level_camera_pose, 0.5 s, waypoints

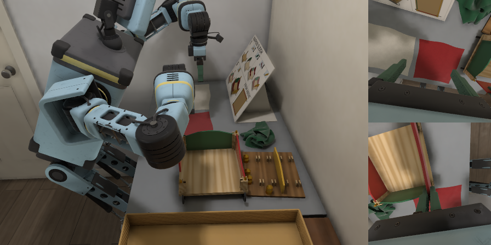R -58 594 801, 0 100 -1, -100 0 1, 5. L 30 516 1091, -1 100 1, -1 1 -100, 110. Base. Camera 1527, -4 58 81, 100 7 0
R486649450500600499400500501005 L508629523499600501499501400110 B500500500

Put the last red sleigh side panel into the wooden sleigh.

R485650450500600499400500501000
